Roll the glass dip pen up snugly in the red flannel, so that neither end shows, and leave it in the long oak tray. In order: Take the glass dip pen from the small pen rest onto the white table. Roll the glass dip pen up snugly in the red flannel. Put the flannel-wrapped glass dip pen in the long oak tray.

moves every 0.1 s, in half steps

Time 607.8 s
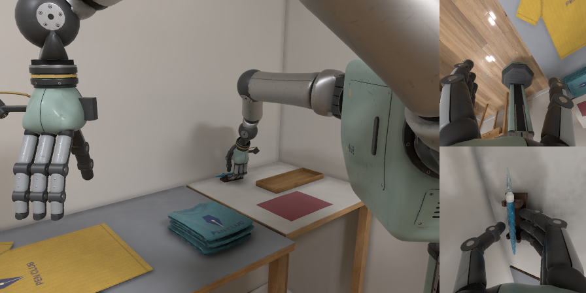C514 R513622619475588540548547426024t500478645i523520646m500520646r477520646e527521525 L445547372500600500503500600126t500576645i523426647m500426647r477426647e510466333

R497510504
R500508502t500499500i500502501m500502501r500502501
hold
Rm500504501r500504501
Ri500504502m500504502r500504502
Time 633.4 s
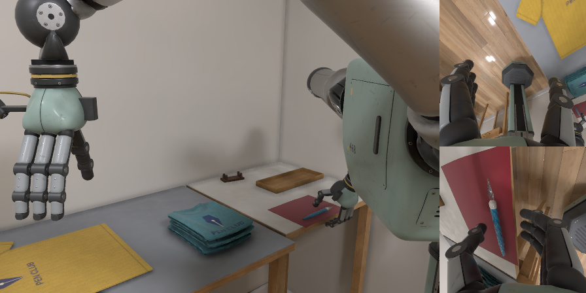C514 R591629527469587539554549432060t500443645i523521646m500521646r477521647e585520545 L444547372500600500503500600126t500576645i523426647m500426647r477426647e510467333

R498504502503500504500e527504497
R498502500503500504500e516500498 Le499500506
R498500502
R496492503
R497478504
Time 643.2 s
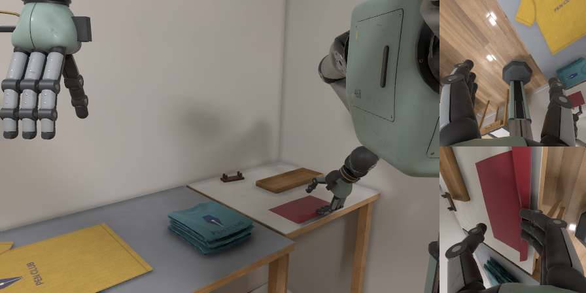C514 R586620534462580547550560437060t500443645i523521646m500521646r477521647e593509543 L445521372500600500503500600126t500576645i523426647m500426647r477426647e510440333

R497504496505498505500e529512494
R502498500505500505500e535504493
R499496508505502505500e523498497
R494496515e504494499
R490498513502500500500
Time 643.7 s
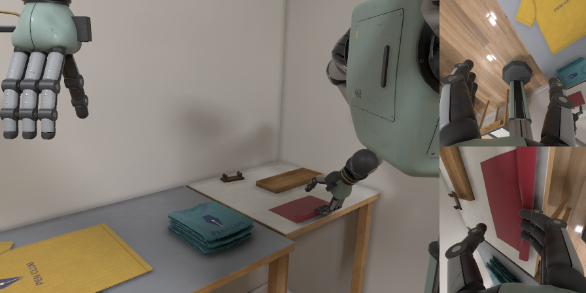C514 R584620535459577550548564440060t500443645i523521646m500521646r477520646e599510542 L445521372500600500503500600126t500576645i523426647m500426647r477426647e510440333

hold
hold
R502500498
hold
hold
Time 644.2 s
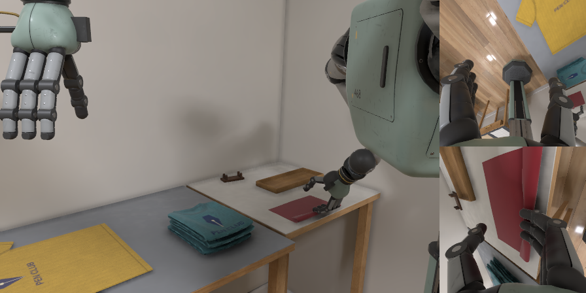C514 R584620536460577550548564440060t500443645i523520646m500520646r477520646e598509542 L445521372500600500503500600126t500576645i523426647m500426647r477426647e510440333

hold
hold
hold
hold
R495498505
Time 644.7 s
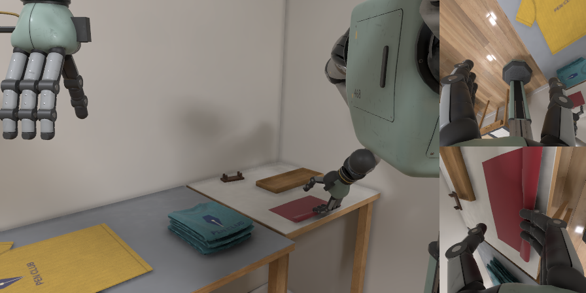C514 R584620536460577550548564440060t500443645i523520646m500520646r477520646e598509542 L444521372500600500503500600126t500576645i523426647m500426647r477426647e510441333

R491498511
R488498515
R491498511
R495498505
R500498500
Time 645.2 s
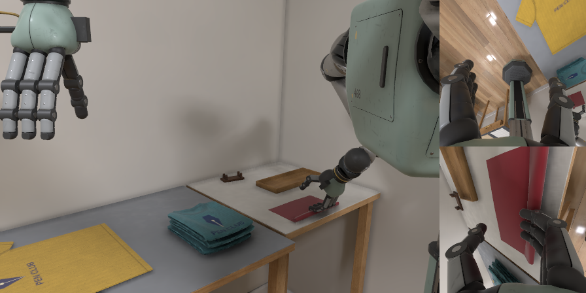C514 R581620539460577550548564440060t500443645i523521646m500521646r477520647e594507543 L444521372500600500503500600126t500576645i523426647m500426647r477426647e510441333

hold
R502498498
hold
hold
R502498498502500502500
R500500500504500503500
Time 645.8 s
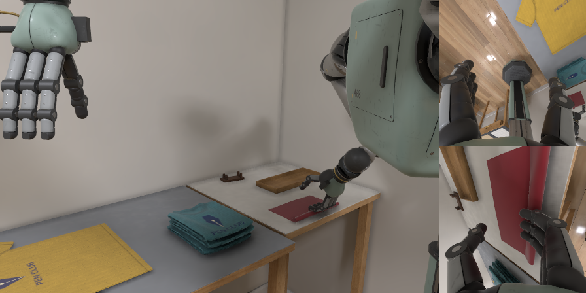C514 R581620539459576550548565441060t500443645i523521646m500521646r477521647e595507543 L444521372500600500503500600126t500576645i523426647m500426647r477426647e510440333

R497500504504500503500
R493498507
R491498511502500502500
R491498511
R495498507
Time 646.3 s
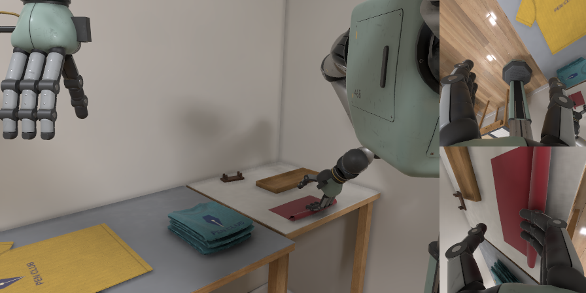C514 R579620542458575552547567442060t500443645i523521646m500521646r477521647e594507543 L444521372500600500503500600126t500576645i523426647m500426647r477426647e510441333

hold
hold
hold
R509500489
R515500482498500498500
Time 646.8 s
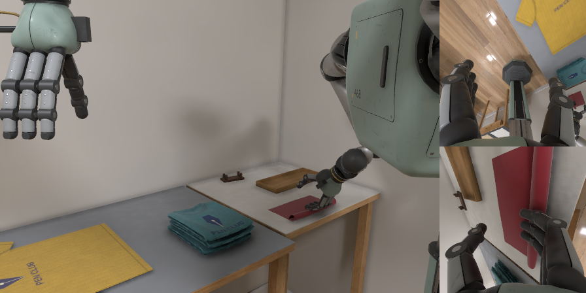C514 R579620542458575552547567442060t500443645i523521646m500521646r477521647e594507543 L444521372500600500503500600126t500576645i523426647m500426647r477426647e510440333

R519498476496500497500
R519498476496500497500
R519498478496500497500
R514498484495500495500
R509498489
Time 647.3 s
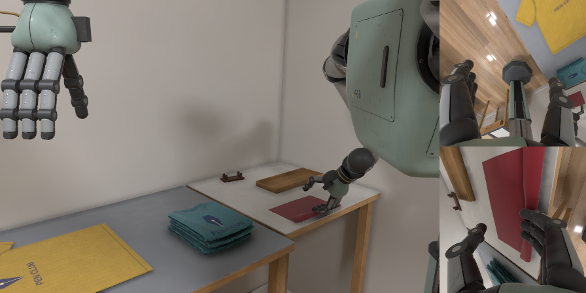C514 R583620536461578549549563439060t500443645i523521646m500521646r477520646e595508543 L445521372500600500503500600126t500576645i523426647m500426647r477426647e510441333

hold
hold
hold
hold
R500500500493500495500
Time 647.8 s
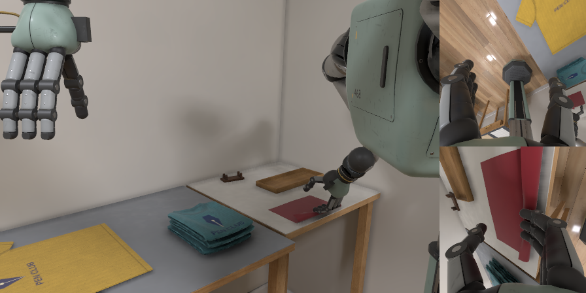C514 R584620536461578548549562439060t500443645i523521646m500521646r477520647e595507543 L445521372500600500503500600126t500576645i523426647m500426647r477426647e510441333

R498500502483500488500
R496500503480500483500
R493502507480500483500
R493502507478500483500
R497502506478500481500
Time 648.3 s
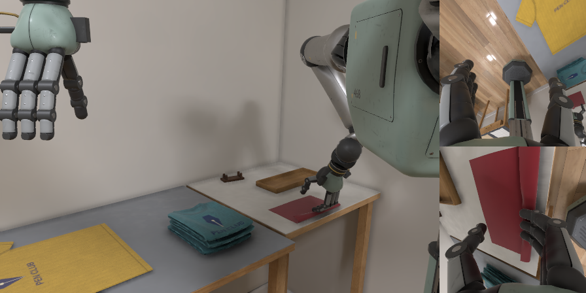C514 R582621537472590533556543430060t500443645i523520646m500520646r477520646e575494545 L444521372500600500503500600126t500576645i523426647m500426647r477426647e510441333

R497504506478500481500
R497504508478500483500
R497504508478500483500
R497504506480500483500
R497504504486500486500
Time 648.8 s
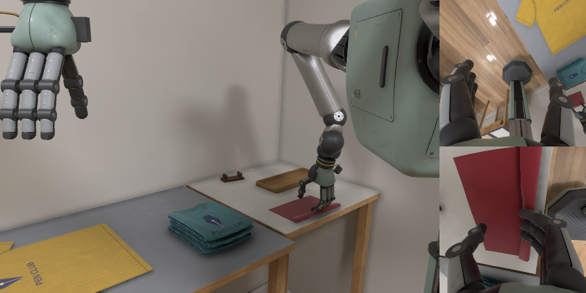C514 R581622539487598515562519424060t500443645i523520646m500520646r477520646e560484541 L444521372500600500503500600126t500576645i523426647m500426647r477426647e510440333

R498502502489500491500
hold
R502500500498500498500
hold
hold
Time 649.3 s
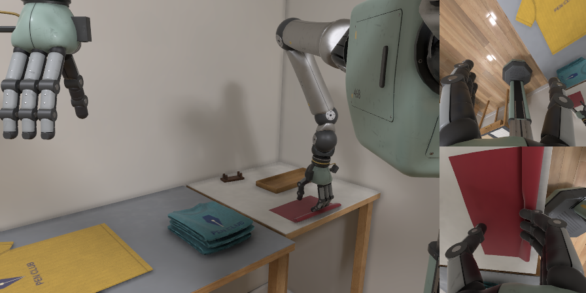C514 R581623539492599510562512423060t500443645i523520646m500520646r477520646e557482540 L445521372500600500503500600126t500576645i523426647m500426647r477426647e510440333

hold
hold
R498500502
R495500505
R495500505503500504500
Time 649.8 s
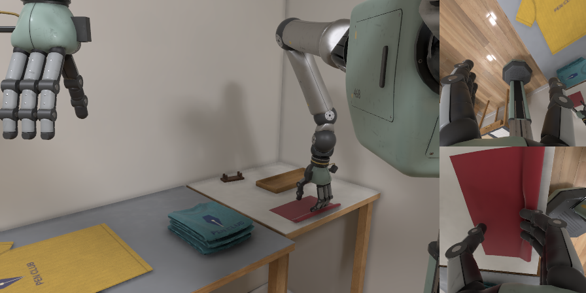C514 R581623540492599510562512423060t500443645i523521646m500521646r477520646e557482540 L444521372500600500503500600126t500576645i523426647m500426647r477426647e510440333

R495500505509500509500
R497498504515500512500
R498496502518500515500
R500496500522500517500
R500494500524500519500
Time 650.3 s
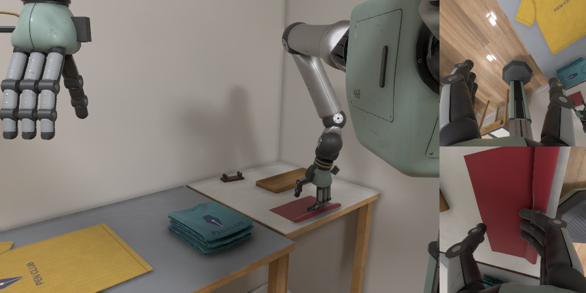C514 R579623541481595523560530426060t500443645i523521646m500521646r477521647e563486542 L444521372500600500503500600126t500576645i523426647m500426647r477426647e510440333

R500492500525500521500
R502492498525500521500
R502494498525500522500
R502492500525500522500
R502492500524500519500
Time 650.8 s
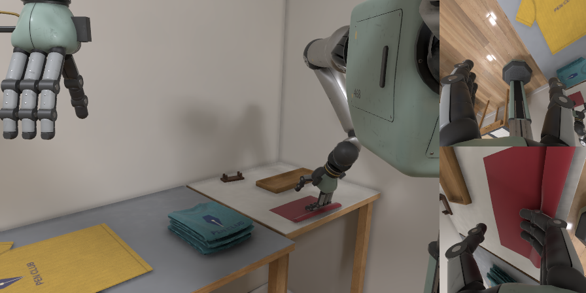C514 R578621542464583543552556435060t500443645i523521646m500521646r477521647e582499545 L445521372500600500503500600126t500576645i523426647m500426647r477426647e510440333

R502494498520500515500
R500496498511500509500
R500498498505500505500
hold
R500498498
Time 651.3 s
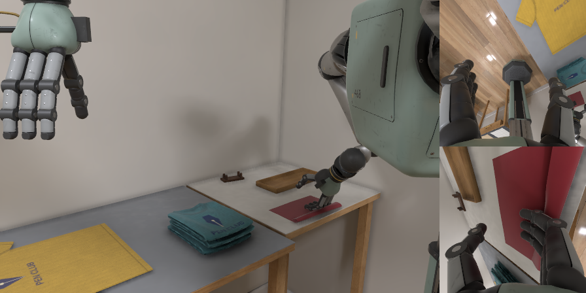C514 R578620543459575551547566441060t500443645i523521646m500521646r477521647e592506544 L444521372500600500503500600126t500576645i523426647m500426647r477426647e510441333

hold
hold
R503486496498500500500
R503476496496500497500
R505480495487500490500
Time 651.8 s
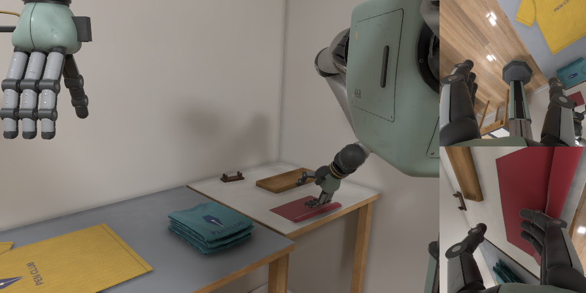C514 R578617542460577549548563439060t500443645i523521646m500521646r477521647e589504544 L445521372500600500503500600126t500576645i523426647m500426647r477426647e510440333

R508488489480500483500
R508496487476500481500
R509500489475500478500
R511504491475500478500
R509504493475500478500
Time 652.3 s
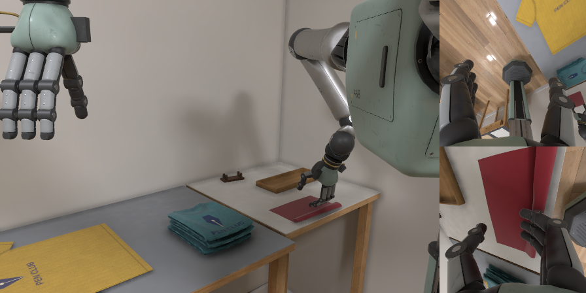C514 R581618539476592530558539428060t500443645i523521646m500521646r477521647e568489543 L444521372500600500503500600126t500576645i523426647m500426647r477426647e510440333

R507506495476500481500
R504504497480500483500
R502502498487500488500
hold
hold
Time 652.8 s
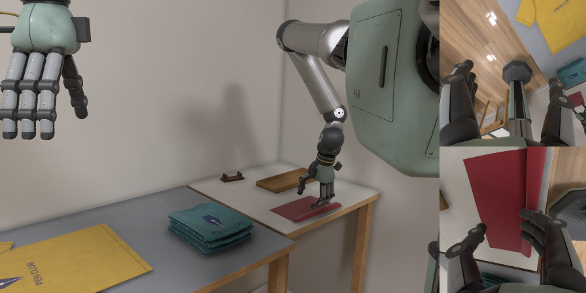C514 R581619539485597518561523424060t500443645i523521646m500521646r477521647e557484540 L444521372500600500503500600126t500576645i523426647m500426647r477426647e510440333

R502498498498500500500
hold
hold
hold
hold
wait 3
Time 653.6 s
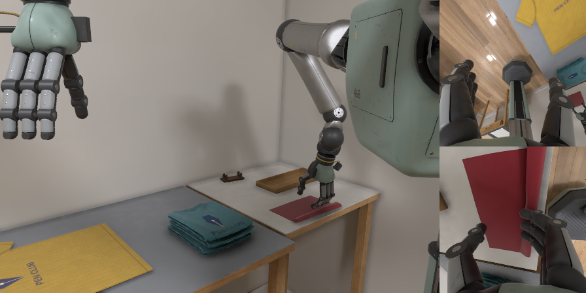C514 R581619539486597517561522424060t500443645i523521646m500521646r477521647e557483540 L444521372500600500503500600126t500576645i523426647m500426647r477426647e510440333

R503506496500504500500
R504512497500508500500
R504512497
R502510498
R499508504
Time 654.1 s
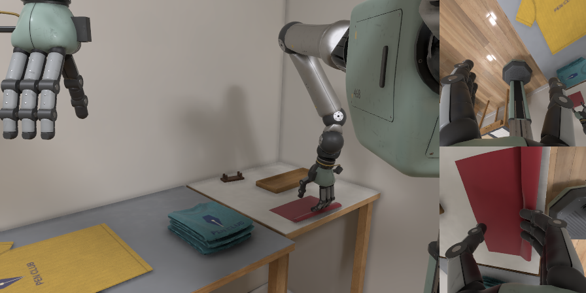C514 R581622539486597518558522422060t500443645i523521646m500521646r477521647e559485541 L445521372500600500503500600126t500576645i523426647m500426647r477426647e510440333

R495504507502500500500
R493504509
R493504509504500503500
R497502506
hold
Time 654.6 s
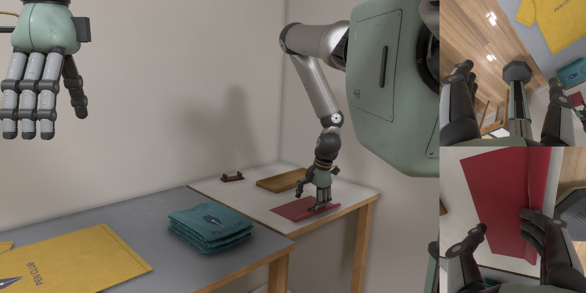C514 R580623541485597520558524422060t500443645i523521646m500521646r477521647e560486541 L444521372500600500503500600126t500576645i523426647m500426647r477426647e510440333

hold
hold
R503498494505500505500
R503500494513500510500
R502498498515500512500
R500498502513500510500
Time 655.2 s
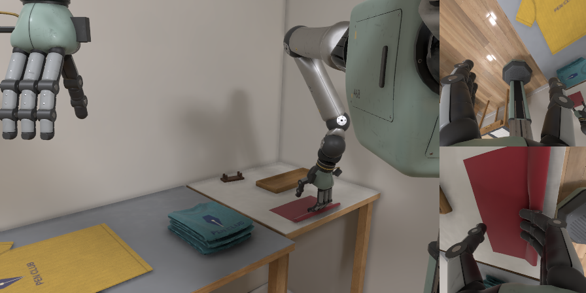C514 R580623541480595526557533424060t500443645i523520646m500521646r477520646e564488543 L444521372500600500503500600126t500576645i523426647m500426647r477426647e510440333

R500500502509500507500
R500500502
R500500500
hold
hold
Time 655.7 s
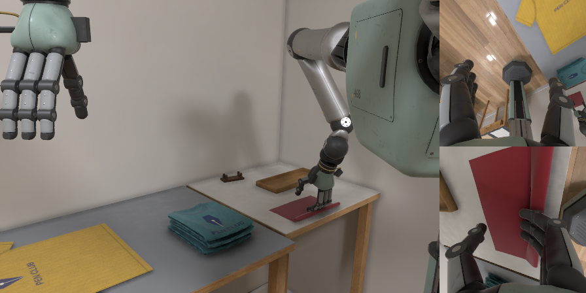C514 R579623542478593529556537426060t500443645i523520646m500520646r477520646e566490543 L444521372500600500503500600126t500576645i523426647m500426647r477426647e510440333

hold
R500498500509500507500
R498496500518500515500
R500494498522500517500
R504492497526500520500
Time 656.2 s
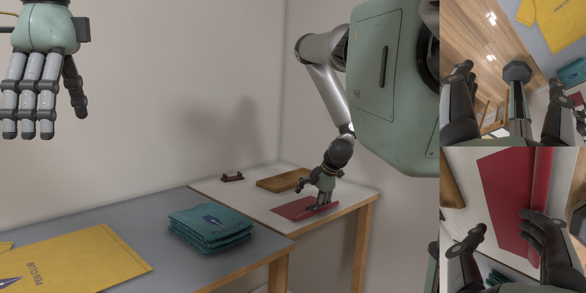C514 R579622542471588538552548430060t500443645i523520646m500520646r477520646e575495545 L444521372500600500503500600126t500576645i523426647m500426647r477426647e510440333

R505492495527500522500m500502501r500501500
R505492495527500522500
R502494498524500517500m500503501
R502496500520500515500m500503501
R500498500515500510500m500504501
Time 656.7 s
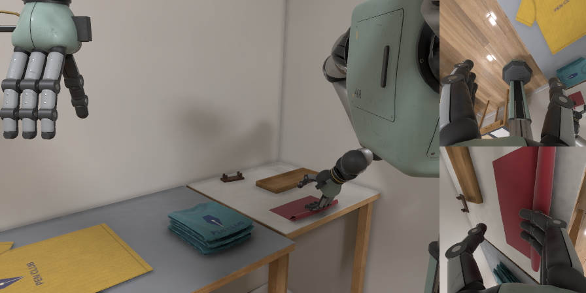C514 R579620542458572555543569442060t500443645i523520646m500521647r477520646e597509542 L445521372500600500503500600126t500576645i523426647m500426647r477426647e510441333

hold
Rm500503500
Rm500502500
Rm500501500
Rm500501500
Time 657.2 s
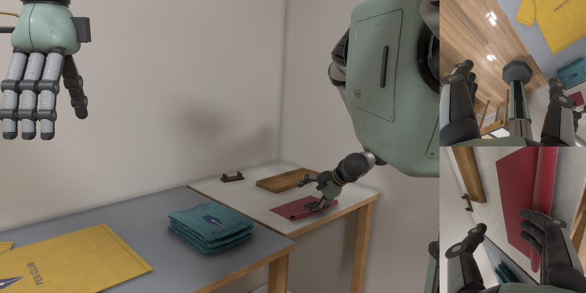C514 R579620542457570557542572444060t500443645i523520646m500521647r477520646e600511542 L444521372500600500503500600126t500576645i523426647m500426647r477426647e510441333

hold
Rm500501500
R497502504
R492504511
R490504513
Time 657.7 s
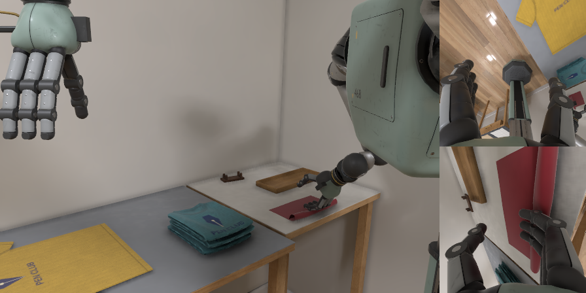C514 R578620543457570558542572444059t500443645i523519646m500520646r477520646e599511542 L445521372500600500503500600126t500576645i523426647m500426647r477426647e510441333

R490504513
R490502513
R492502511
R495500507
hold
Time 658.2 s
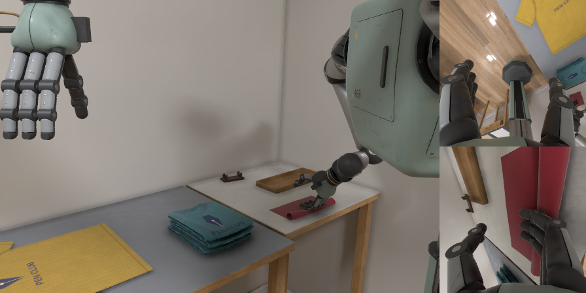C514 R575621547457570558542572444060t500443645i523520646m500520646r477520646e597509543 L444521372500600500503500600126t500576645i523426647m500426647r477426647e510441333

hold
hold
R497502506502500502500
R492500511504500503500
R495488507
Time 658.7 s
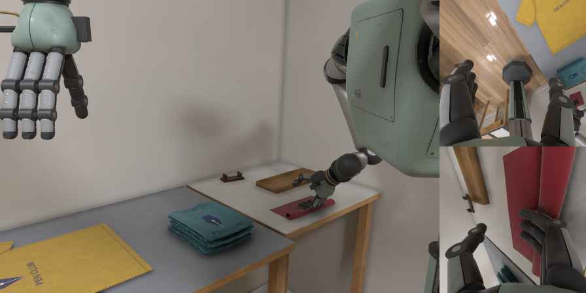C514 R574621548457569558541573445060t500443645i523520646m500521646r477520646e596509543 L445521372500600500503500600126t500576645i523426647m500426647r477426647e510440333

R500476500498500500500
R508472489494500497500
R513476479495500495500
R517486476493500493500
R522494475491500493500
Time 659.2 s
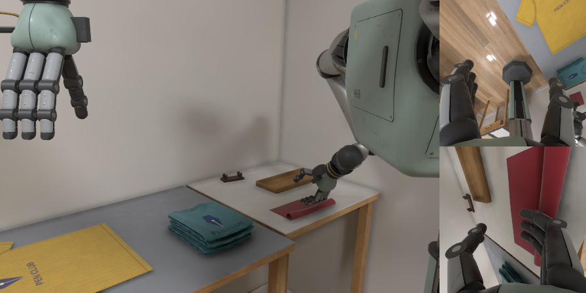C514 R576616545459573555544568442060t500443645i523521646m500521646r477521646e590504544 L444521372500600500503500600126t500576645i523426647m500426647r477426647e510441333

R517500478493500495500
R512502485494500497500
hold
R503500496
hold
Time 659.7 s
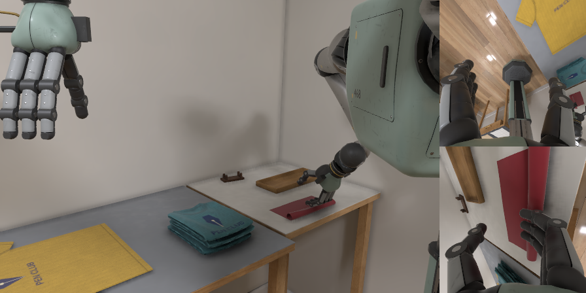C514 R579616542461576552545565439060t500443645i523521646m500521646r477521646e589503544 L444521372500600500503500600126t500576645i523426647m500426647r477426647e510440333

hold
hold
R503498496494500497500t500510500i500507500m500507500r500507500
R503496494489500492500t500513500
R503496494483500488500t500515500
R503496492480500483500t500514500
